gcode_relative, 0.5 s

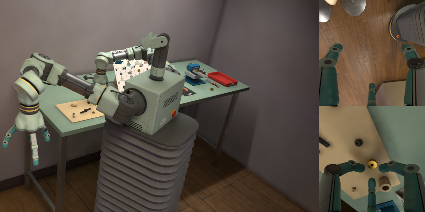R 524 -290 41, -1 0 -100, 18 -98 0, 35, tips 0 -26 133, 22 13 133, -22 13 133. L 187 580 257, 0 0 -100, 0 -100 0, 142, tips 0 82 147, 71 -41 147, -71 -41 147. Base. Camera -564 1287 987, 35 -82 -45, -87 -46 18

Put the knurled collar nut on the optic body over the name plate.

T1 G91 G1 X0.0 Y-0.5 Z-2.5
T2 G91 G1 X-0.3 Y-0.4 Z0.2
